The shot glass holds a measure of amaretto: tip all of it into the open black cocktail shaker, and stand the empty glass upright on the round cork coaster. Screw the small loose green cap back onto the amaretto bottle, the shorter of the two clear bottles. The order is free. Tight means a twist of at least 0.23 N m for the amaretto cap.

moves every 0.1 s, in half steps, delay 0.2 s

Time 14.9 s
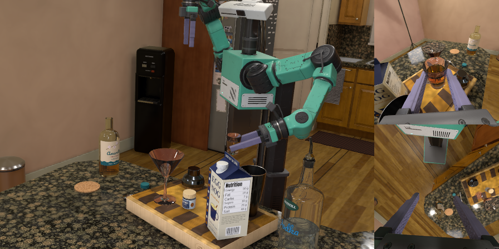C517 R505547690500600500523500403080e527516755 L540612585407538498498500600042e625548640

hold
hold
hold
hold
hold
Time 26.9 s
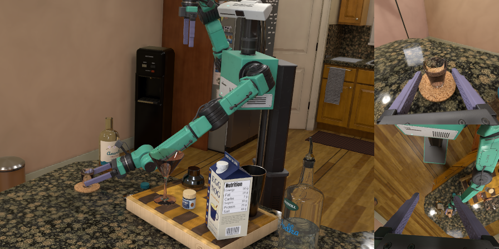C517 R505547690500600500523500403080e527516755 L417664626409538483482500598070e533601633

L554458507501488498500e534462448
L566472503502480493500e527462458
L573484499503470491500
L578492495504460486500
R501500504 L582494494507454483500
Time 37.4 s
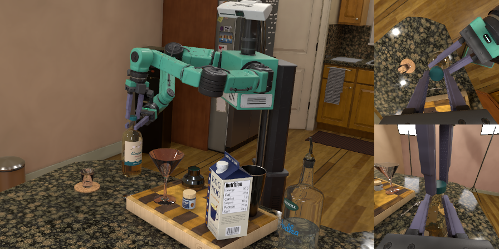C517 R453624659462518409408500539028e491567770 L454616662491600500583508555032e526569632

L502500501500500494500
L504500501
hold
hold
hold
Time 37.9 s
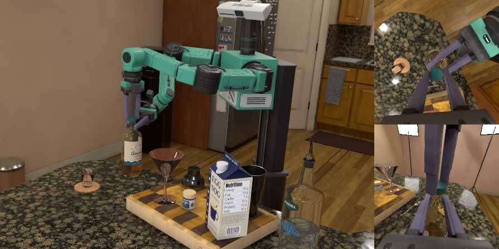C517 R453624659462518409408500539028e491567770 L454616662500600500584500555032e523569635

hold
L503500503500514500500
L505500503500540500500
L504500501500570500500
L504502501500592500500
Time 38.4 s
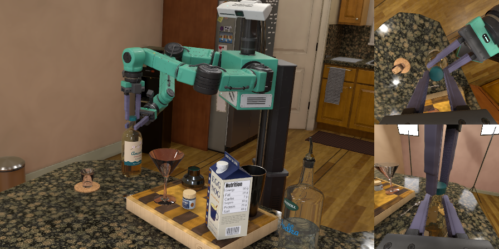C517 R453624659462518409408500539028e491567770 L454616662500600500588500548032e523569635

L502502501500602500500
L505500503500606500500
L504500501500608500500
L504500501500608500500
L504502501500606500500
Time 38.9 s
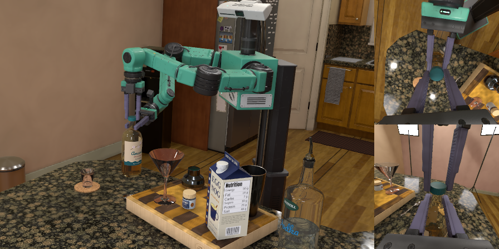C517 R453624659462518409408500539028e491567770 L454616662500600500592500462032e523570635

L504500501500606500500
L504500501500606500500
L504500501500606500500
L504502501500606500500
L504500501500606500500
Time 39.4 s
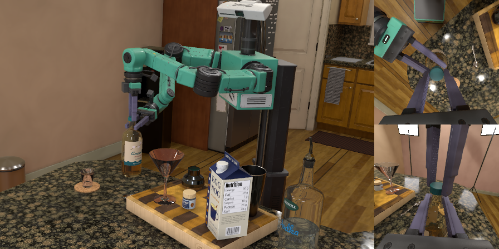C517 R453624659462518409408500539028e491567770 L454617662500600500518500402032e523571635

L504500501500606500500
L502500501500608500500
L502500501500608500500
L504500501500606500500
L504500501500606500500
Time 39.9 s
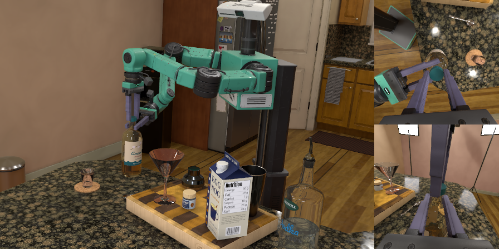C517 R453624659462518409408500539028e491567770 L454617662500600500426500433032e523572635

L504500501500606500500
L502500501500606500500
L502502501500606500500
L502500501500606500500
L504500501500606500500
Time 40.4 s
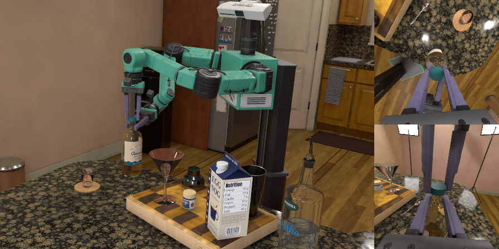C517 R453624659462518409408500539028e491567770 L454617662500600500403500526032e523572635

L502500501500606500500
L502500501500606500500
L502500501500606500500
L502500501498606501500
L502500501498598501500
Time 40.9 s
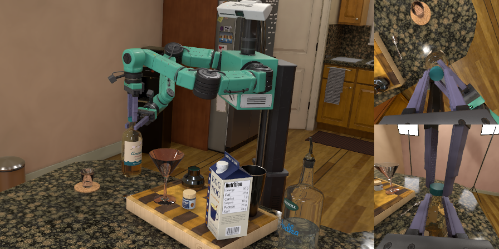C517 R453624659462518409408500539028e491567770 L454617662500600500460500592032e523573636

L502500501500582500500
L502500501500556500515
L502500501498526501500
hold
hold
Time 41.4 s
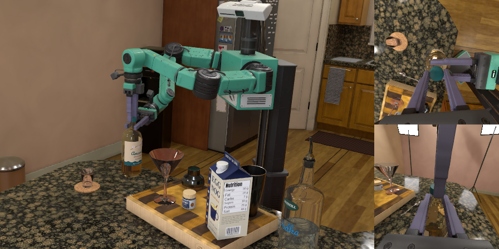C517 R453624659462518409408500539028e491567770 L454617662500600500540500592033e523573636

L505494503500480500500
L505490503500450500500
L504492501500430500500
L504496501500426500500
L502498501501426502500
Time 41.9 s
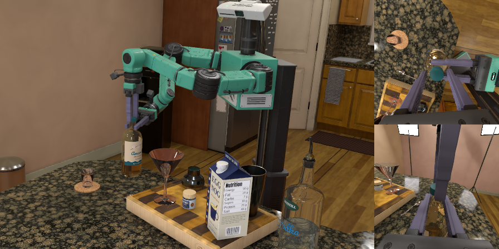C517 R453624659462518409408500539028e491567770 L454617662500600500518500598047e523573636

L503498503499424502500
L505496503500438500460
L505498503500470500460
L504498501500494500460
L504498501500500500460
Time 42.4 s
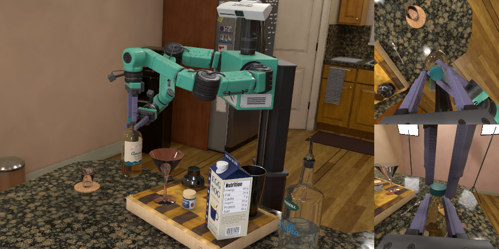C517 R453624659462518409408500539028e491567770 L454616662500600500457500590047e523574636

L504498501500500500490
L504498501500500500490
L502500501500500500490
L502502501
L504504501
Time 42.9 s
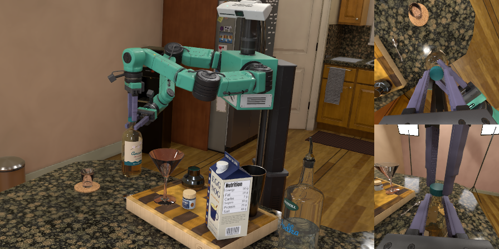C517 R453624659462518409408500539028e491567770 L454616662500600500456500590032e523574636

hold
L502502501500518500500
L502502501500548500500
L502502501500568500500
L504502501500576500500
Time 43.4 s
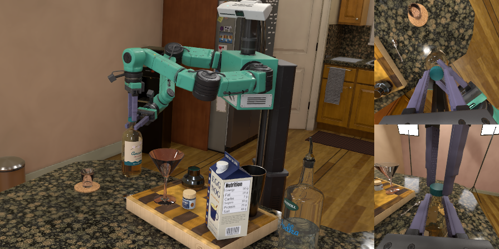C517 R453624659462518409408500539028e491567770 L454616662500600500465500594032e522574636

L504502501500572500500
L504502501500564500500
L504502501500550500500
L504502501500540500500
L502500501500528500500
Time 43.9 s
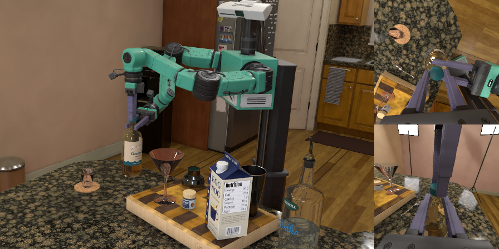C517 R453624659461518410408500540028e491567770 L454617662500600500526500597032e523574636

hold
hold
hold
R504498501500496500532 L502500501498504501528
hold
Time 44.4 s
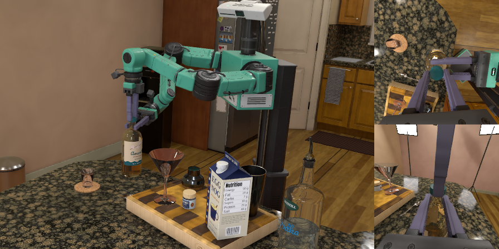C517 R453624659460518410408500540028e491567770 L454617662500600500539500592032e522574636

hold
hold
hold
hold
R504498505 L504494501
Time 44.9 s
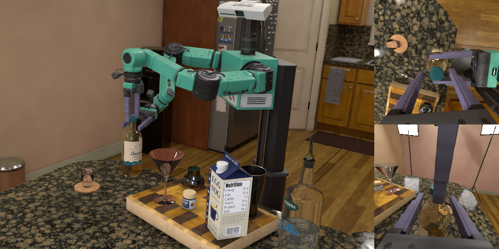C517 R453624659462518409408500539060e491567770 L454617662500600499540501592060e522574636

R508496512 L504488501e500488500
R512490528 L507476502e502478499
R519486542 L513464502e503472497
R526482559 L525452505e511460488
R534478571 L537442504e516462483
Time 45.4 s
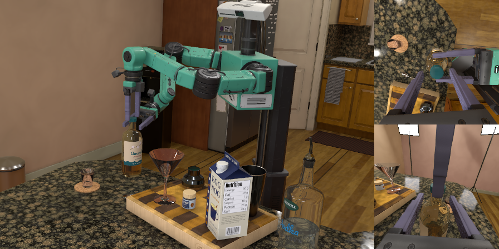C517 R455623663462518409408500539060e491565776 L455613662500600500541501591060e523570635

R534474571 L543444504e523464479
R530478564 L547454503e520468482
R523482549 L538464501e520478484
R516488533 L525478501e510482493
R507494517 L513488500
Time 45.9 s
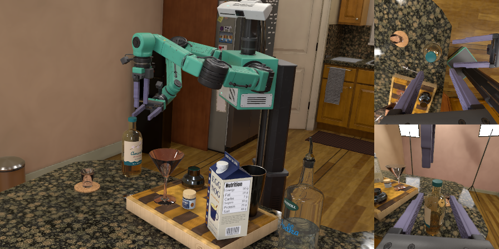C517 R462617681462518409408500539060e498561794 L465600663499600499541501591060e529561629

hold
R501498502 L502498499
hold
R504498501
hold
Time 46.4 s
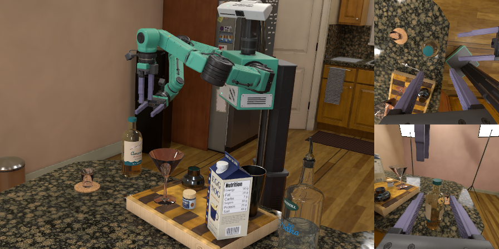C517 R463616684462518409408500539060e499560796 L466598663500600499541501591060e530559629

hold
R504500501 L504498501
hold
hold
hold
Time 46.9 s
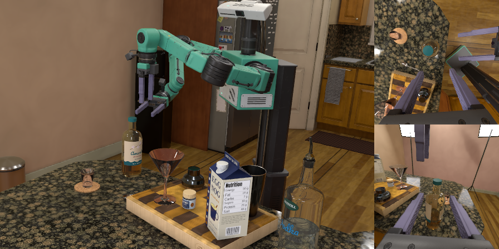C517 R464617684462518409408500539060e499560796 L467598663500600499541501591060e530559629

hold
hold
hold
hold
hold
